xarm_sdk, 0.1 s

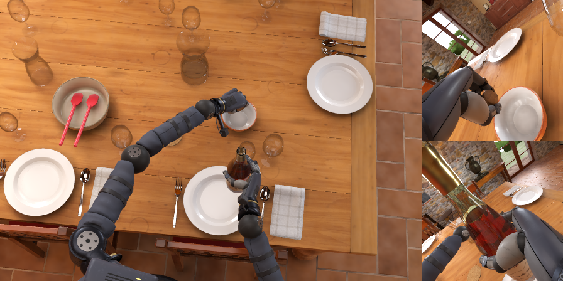R 585 155 355, -1 93 -38, 100 1 0, 63, tips 15 11 124, 20 95 127, 4 84 126, -13 89 122, -28 92 108. L 811 375 126, 31 7 -95, -93 21 -29, 2, tips 16 -33 122, 18 -54 122, 6 -47 61, -10 -43 56, -22 -42 51. Camera 166 -231 2056, 23 28 -93, 77 -64 0
right.set_servo_cartesian([584.6, 155.0, 354.9, 179.8, -67.8, 91.0])
right.set_gripper_position(559)
right.move_thumb(14.6, 11.4, 123.9)
right.move_index(20.0, 94.8, 126.7)
right.move_middle(3.7, 84.1, 125.7)
right.move_ring(-13.1, 89.0, 122.2)
right.move_little(-27.7, 92.4, 108.0)
left.set_servo_cartesian([811.2, 374.6, 125.6, -163.0, 7.3, -100.6])
left.set_gripper_position(22)
left.move_thumb(16.3, -33.0, 122.4)
left.move_index(17.6, -54.4, 122.5)
left.move_middle(6.2, -46.5, 60.9)
left.move_ring(-10.1, -42.9, 55.8)
left.move_little(-21.9, -41.7, 50.6)

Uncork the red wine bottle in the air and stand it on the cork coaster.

right.set_servo_cartesian([583.5, 154.1, 357.5, 179.7, -67.4, 91.1])
right.set_gripper_position(425)
right.move_thumb(22.4, 67.4, 102.8)
right.move_index(20.2, 76.4, 128.8)
right.move_middle(4.6, 64.3, 121.3)
right.move_ring(-12.7, 79.8, 121.8)
right.move_little(-27.7, 91.4, 107.9)
left.set_servo_cartesian([810.0, 375.0, 116.3, -163.0, 7.4, -100.6])
left.set_gripper_position(0)
left.move_thumb(16.7, -79.9, 92.1)
left.move_index(25.6, -12.4, 89.5)
left.move_middle(6.4, -44.7, 62.8)
left.move_ring(-10.2, -43.1, 55.7)
left.move_little(-21.5, -41.7, 50.5)
